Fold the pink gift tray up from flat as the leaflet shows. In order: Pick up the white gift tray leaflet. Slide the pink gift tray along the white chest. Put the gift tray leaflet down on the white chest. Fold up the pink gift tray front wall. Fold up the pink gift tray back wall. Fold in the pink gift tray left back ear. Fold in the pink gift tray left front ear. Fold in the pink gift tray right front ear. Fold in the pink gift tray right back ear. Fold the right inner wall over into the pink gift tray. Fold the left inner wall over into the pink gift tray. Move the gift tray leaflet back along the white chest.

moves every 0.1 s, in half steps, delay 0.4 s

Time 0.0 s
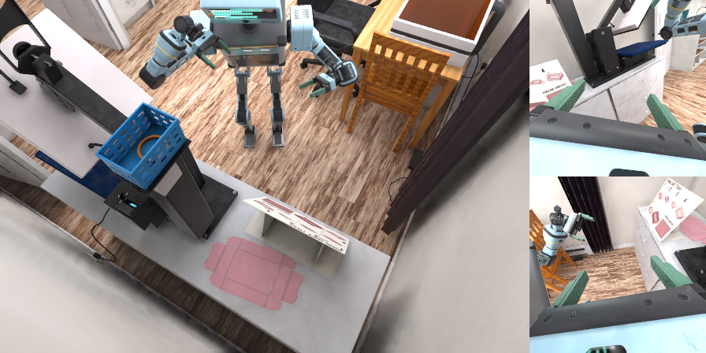C562 R437761532572549451449489415110e346788540 L527797513409507458465543583110e584846593

hold
R500496500 L500496500
R500486502e496484504 L500486500e506482504
R500472502e495470508 L500472502e508466505
R500460502e497460508 L500460502498500500500e510456505
R500452502498500500500e500454506 L500450500e512450499
R500448500e500450506 L500448500e512448497
R500458500e499458508 L500456500e506454502
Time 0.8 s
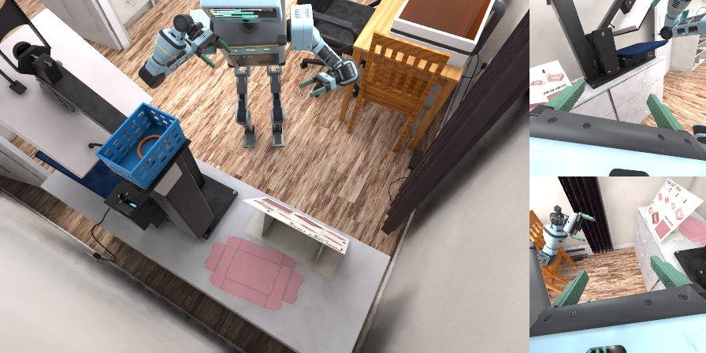C562 R437758532572549451449489415110e346787540 L527795513409507458465543583110e585844593

R500458500e499460508 L500458500e504456502
R500460500e499462508 L500460500e502458502
R500460500e497460508 L500460500e502458502
R500460502e497460510 L500460500e502456502
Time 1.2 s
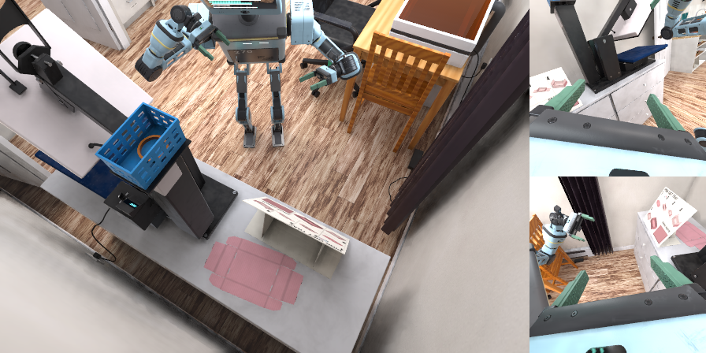C562 R437748533572549450449488415110e346777541 L527784513409506458465544583110e587834593

R500458502e499460510 L500458500e502456504
R500460500e497462512 L500460500e500456504
R500460500e497462512 L500460500e500456506
R500458500e497460514 L500458500e500452506
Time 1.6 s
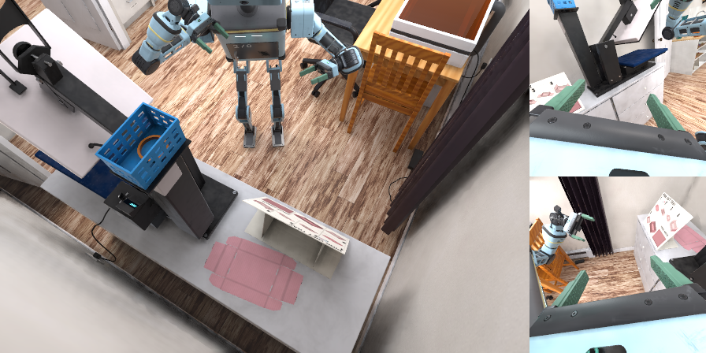C562 R437739533572549450449488415110e345768543 L527775513409506458465544583110e588824593

R500458500e495460516 L500460500e501450508
R498464498e493464521 L500464500e499452510
R498476496e492472525 L500476500e495458514
R500490496502500500500e493486519 L500492498502500500500e497472512
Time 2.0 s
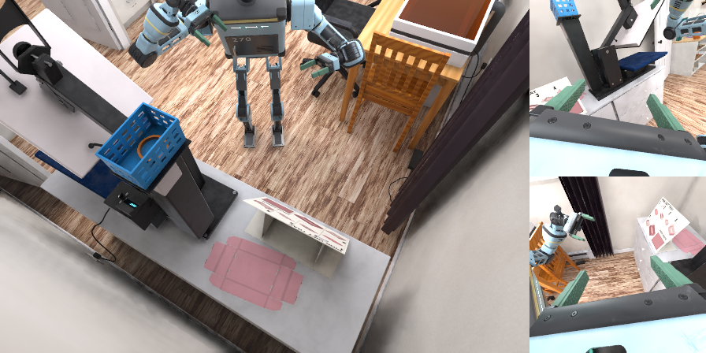C562 R437730533572549450449488415110e345759546 L527766513409506458465544583110e588815594

R502500496 Le502488506
L500504498
R500498500
hold
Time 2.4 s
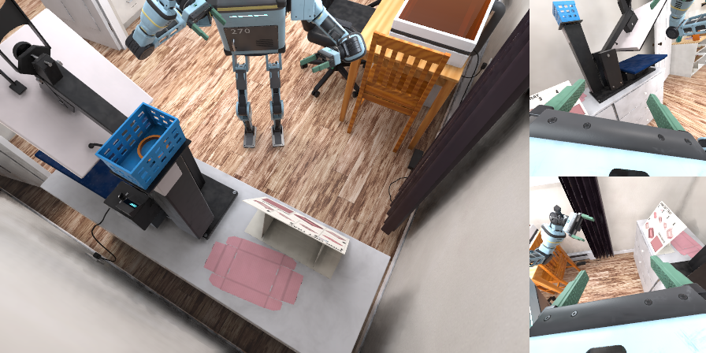C562 R437723533572549450449488415110e344751550 L527759513409506458465544583110e588804596

hold
R523514482508494505494 L499496456508488501490
R546530465515488511500 L496494410516476501480
R557540456517486513500 L496496390518470501500
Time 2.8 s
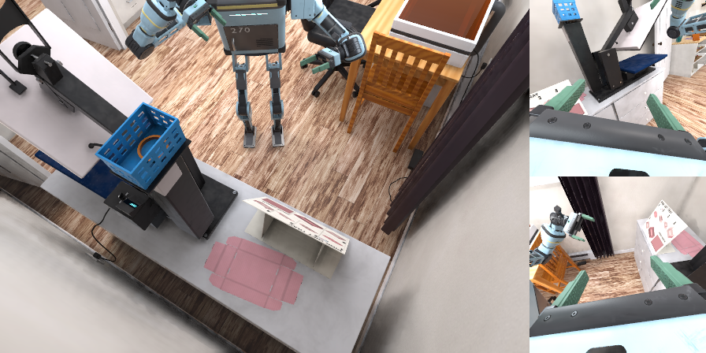C562 R437723532572549451449489415110e343751551 L527760513409507458465543583110e588803597

R555540458517486511497 L499498394518468501490e506466439
R552540464517486511500 L497498402520468501500e498470438
R550542468517486511497 L498498406520468503490
R552548470519486513500 L500500408518468503500
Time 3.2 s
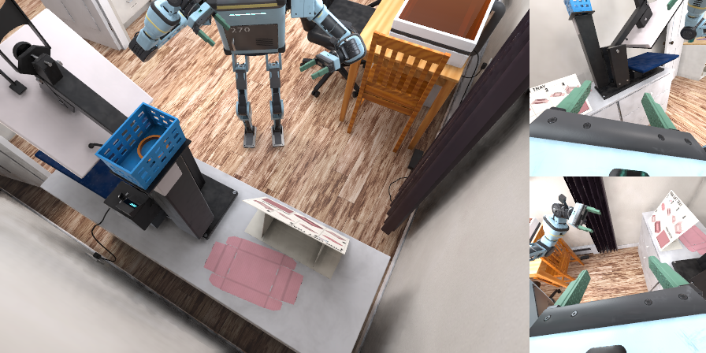C562 R443728527572556459455493411104e348752547 L526760501415510449456537582090e590800592

R552550472519484513496 L500502412518468501490
R550548474519484513500 L500502418520468501500
R547548479519484513497 L499502424520468501490
R545546483519486513500 L501504430518468501500
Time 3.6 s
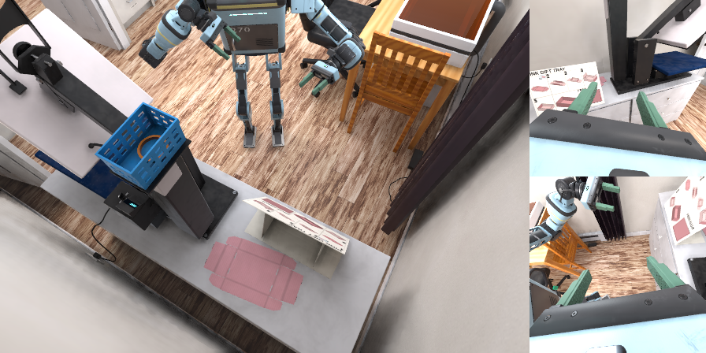C562 R454737519570567475465502406098e359754539 L525760480428519433438525574070e589793578

R543546483517486513497 L501506434518468501490
R539544485517484513500 L502508440520468501500
R535542488519484513497 L502508446520468501490
R533538488519486513500 L503508452520470503500
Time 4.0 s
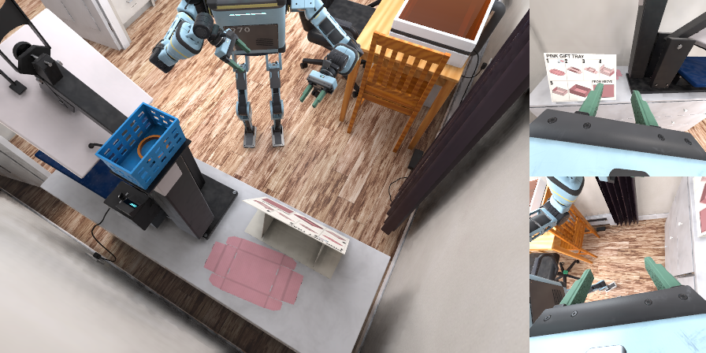C562 R465748514565576494476513404091e371756533 L525761462445529422422515561050e584789565

R531536490519486513497 L503508456520470503490
R528532492519484511500 L503508462520470501500
R525530490519484513496 L504510468520468501490
R523528490517484513500 L504510472518468501500
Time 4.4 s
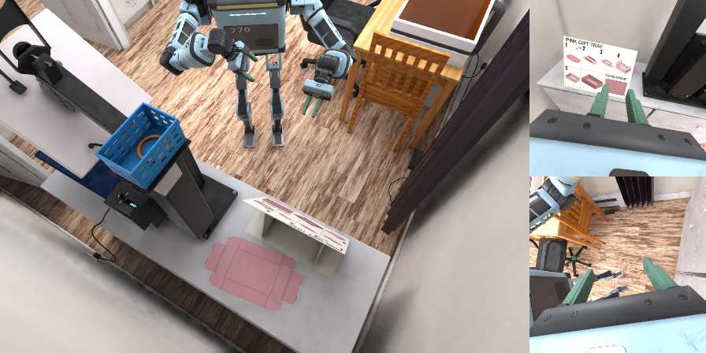C562 R473756510558581511485524404085e383757530 L525762451461539417411508545030e575786553

R523526490517484513497e556480496 L502510476518470501490
R521526491519486513500e556468496 L503508480520470501500
R517520491517486513500e554466500 L501508486518472501500
R510510493511492507500e534478502 L500504494510482499500
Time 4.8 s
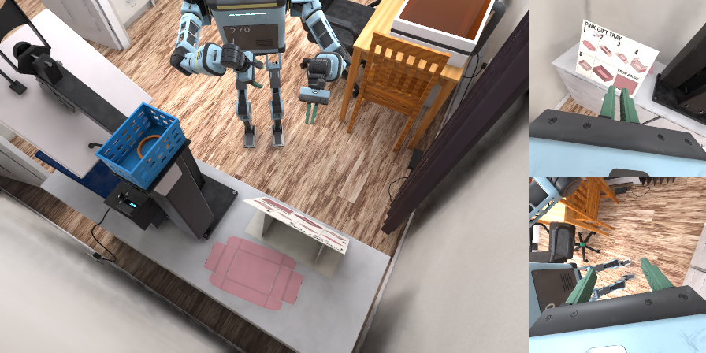C562 R480765508546583531494538408078e395756527 L526765442482553417402501522010e566781544

hold
hold
R500500502 L500500500
hold
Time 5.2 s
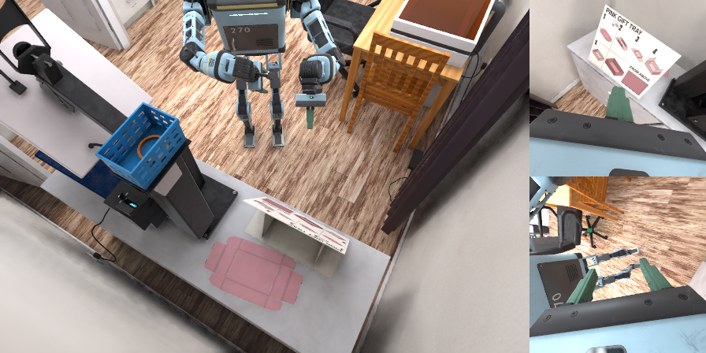C562 R484770506534581547500550413075e407750527 L526767438499564423400500501000e558775537

B501501499
B504504498
B507507496
B509509495
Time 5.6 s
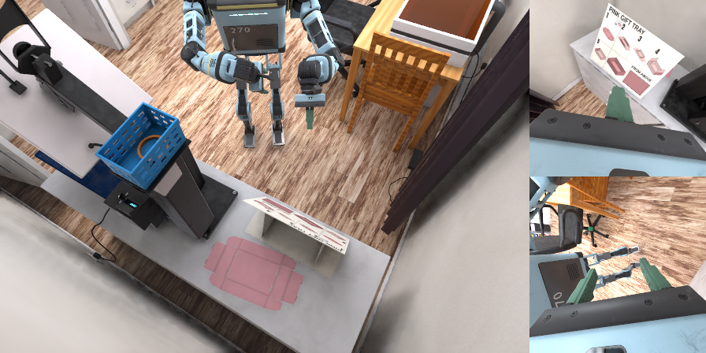C562 R484770506534581547500550414075e409749527 L527766438500564423400500500000e557775537

B512512493
B515515492
B517517490
B519519489
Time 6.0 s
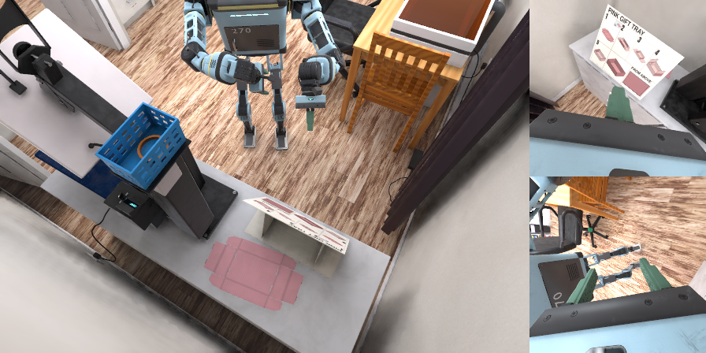C562 R485770504535581547499550414075e410750526 L527766436499564423400500501000e558775535

B522521488
B524523487
B526526485
B529528483
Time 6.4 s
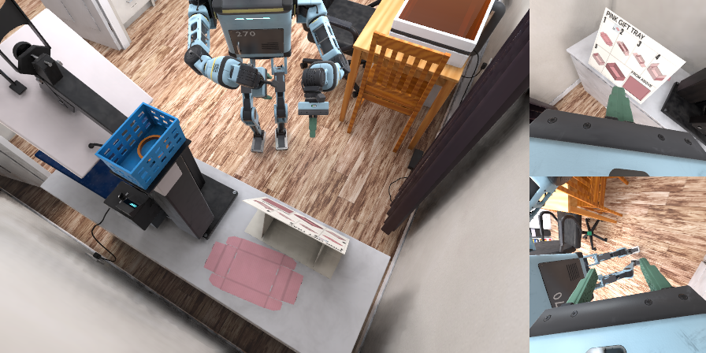C562 R488770496536581546497550414075e413750521 L529766427497564423400500503000e562775526

B530529483
B532531482
B534533481
B535534480
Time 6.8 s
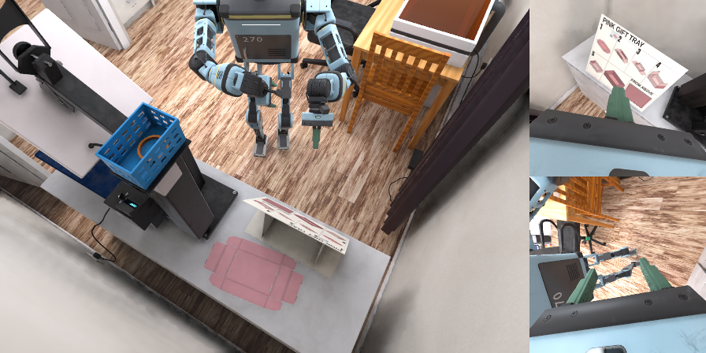C562 R494770485538581544493550414075e419750513 L531766414494564423400500508000e568775512

B536535480
B538536479
B539537478
B539538478
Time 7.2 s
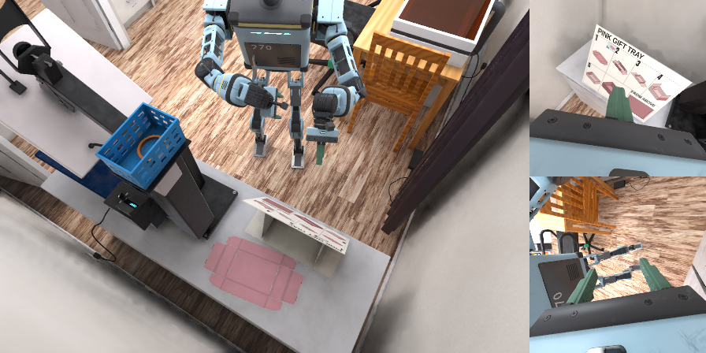C562 R499770469540581542488550414075e427750501 L533766396490564424401500513000e575775492

B540539478
B540539477
B540539477
B540539477
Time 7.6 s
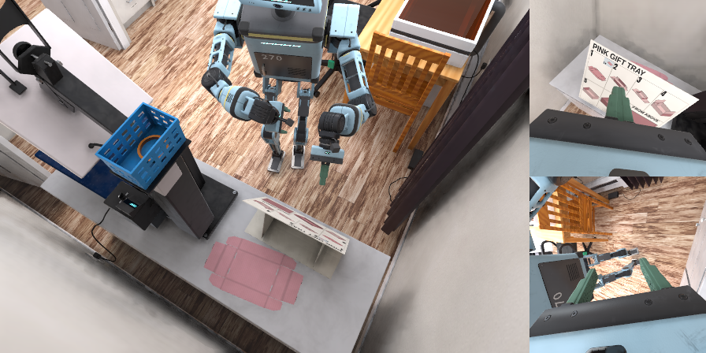C562 R505770450543581539483550415075e435750487 L533767375485564425402500520000e582775469

B540538478
B540538478
B540538478
B539537478
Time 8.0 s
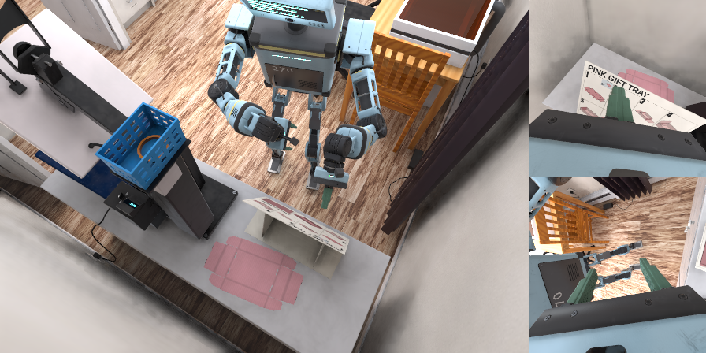C562 R510770430546581536477550417075e442750472 L533766353480564426404500526000e588775443

B537536479
B536535479
B535534480
B534533481
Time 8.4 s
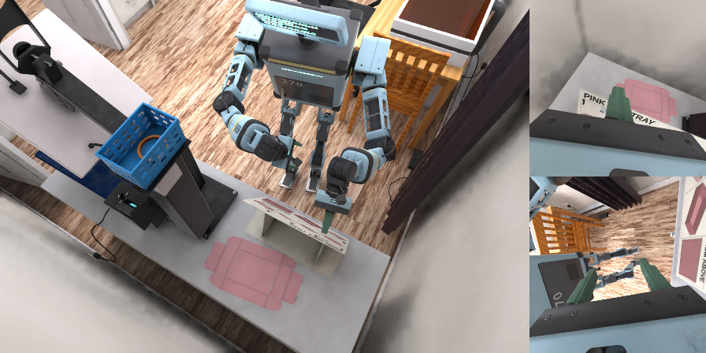C562 R513770409548581533471550419075e448750456 L531767331475564427406500533000e592775418

B532532482
B530529483
B528527484
B526526485
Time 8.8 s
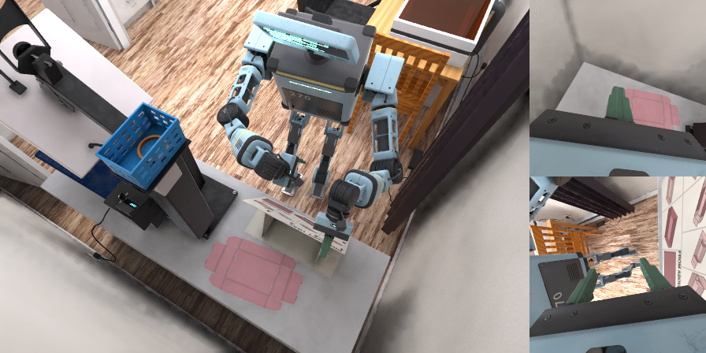C562 R515770391550581530466550420075e453750441 L528766312470564429408500539000e594775394

B524524486
B522521488
B520519489
B517517490
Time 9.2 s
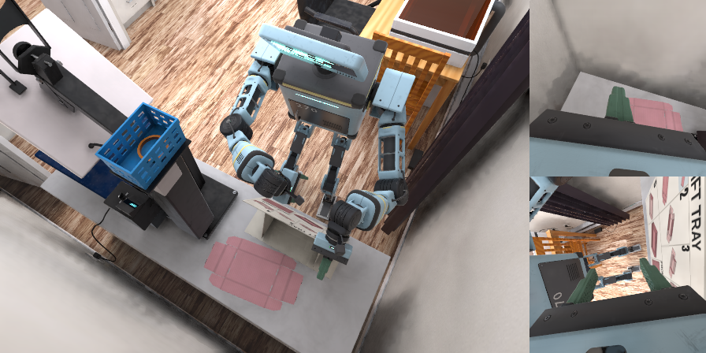C562 R516770375552581527462550422075e457750429 L524767296467564431410500543000e595775374

B514514492
B512512494
B509509495
B506506496
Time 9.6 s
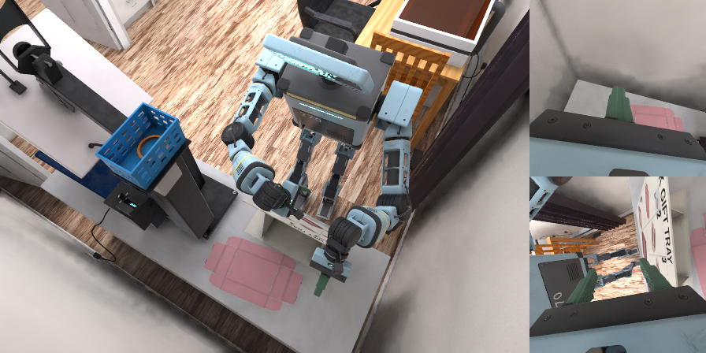C562 R515770364552581526459550424075e459750419 L521767284464564432412500547000e595775359

B504504498
hold
hold
hold
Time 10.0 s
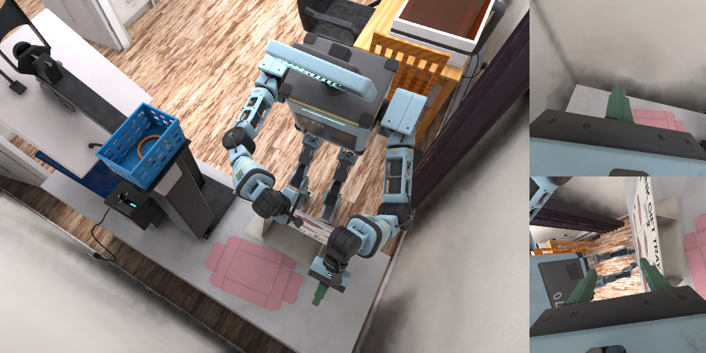C562 R515770358553581525458550425075e460750414 L520767278463564433412500548000e594775351

hold
hold
hold
R478518493502498503500e498488501
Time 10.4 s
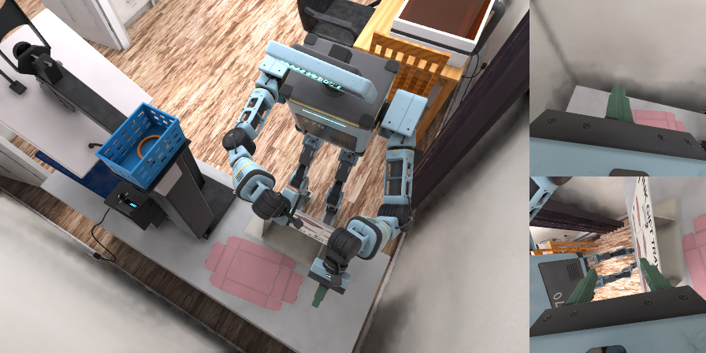C562 R516770358553581524458550425075e460750413 L520767278463564433413500549000e594775349

R456534483504496507500e503484498
R445540478505498508500
R446542480505496511500
R448540479505496511500
R452538481504496509500
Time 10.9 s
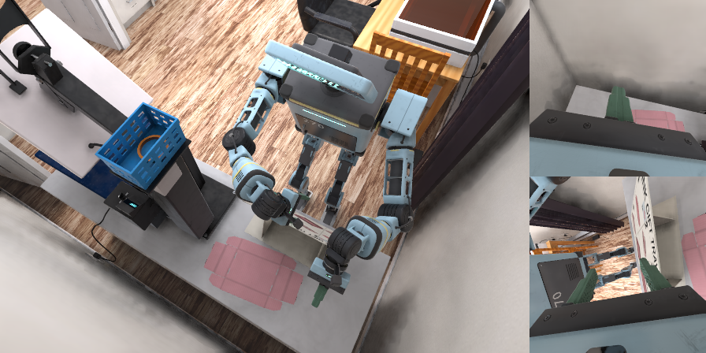C562 R514771357552582525458550425075e460749413 L520766278463564433413500549000e594775349

R469524489502498506500
hold
hold
hold
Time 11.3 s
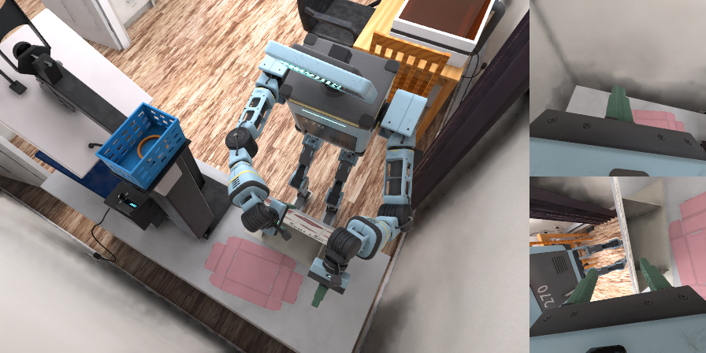C562 R502780352546584530456551426075e464747411 L520766278463564433413500548000e594775349

R510524505501500502487
R520548513501500502475
R525558517
R524550515
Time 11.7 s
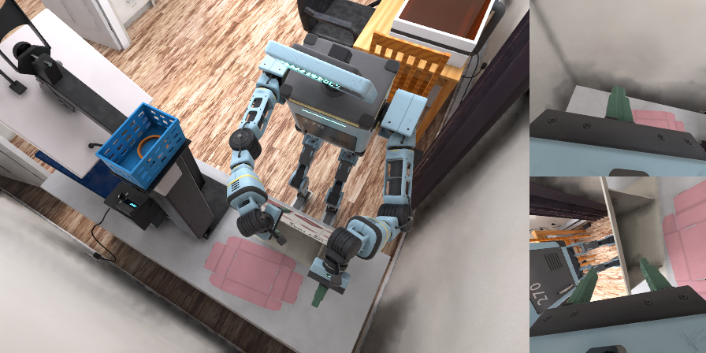C562 R498783351543585531456550426075e466747410 L520766278463564433413500549000e594775349

R514530510
R505510504
hold
R500500500500500500460
